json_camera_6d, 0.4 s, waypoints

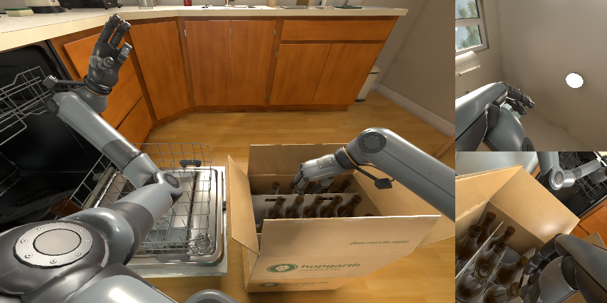R 250 123 546, 1 71 71, -100 -6 7, 13, tips 17 33 123, 25 65 125, 6 59 125, -13 40 65. L -259 -250 399, 77 1 -64, -16 97 -17, 84, tips 17 4 123, 28 -97 125, 6 -97 125, -13 -40 67. Base. Head 24 42. Camera 994, 0 -74 -67
{"right": {"position": [0.250, 0.123, 0.546], "rotation": [-0.096, 0.703, -0.704, -0.995, -0.064, 0.072], "gripper": 0.013, "thumb": [0.017, 0.033, 0.123], "index": [0.025, 0.065, 0.125], "middle": [0.006, 0.059, 0.125], "ring": [-0.013, 0.040, 0.065]}, "left": {"position": [-0.259, -0.250, 0.399], "rotation": [-0.621, -0.231, -0.749, -0.156, 0.973, -0.171], "gripper": 0.084, "thumb": [0.017, 0.004, 0.123], "index": [0.028, -0.097, 0.125], "middle": [0.006, -0.097, 0.125], "ring": [-0.013, -0.040, 0.067]}, "base": [0.000, 0.000, 0.000], "head": [0.420, 0.732]}

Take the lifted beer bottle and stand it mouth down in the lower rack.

{"right": {"position": [0.250, 0.123, 0.547], "rotation": [-0.097, 0.702, -0.706, -0.995, -0.064, 0.073], "gripper": 0.000, "thumb": [0.017, 0.037, 0.124], "index": [0.024, 0.058, 0.125], "middle": [0.006, 0.055, 0.125], "ring": [-0.013, 0.040, 0.066]}, "left": {"position": [-0.259, -0.251, 0.400], "rotation": [-0.621, -0.231, -0.749, -0.156, 0.973, -0.171], "gripper": 0.084, "thumb": [0.017, 0.004, 0.123], "index": [0.028, -0.097, 0.125], "middle": [0.006, -0.097, 0.125], "ring": [-0.013, -0.040, 0.067]}, "base": [0.000, 0.000, 0.000], "head": [0.417, 0.735]}
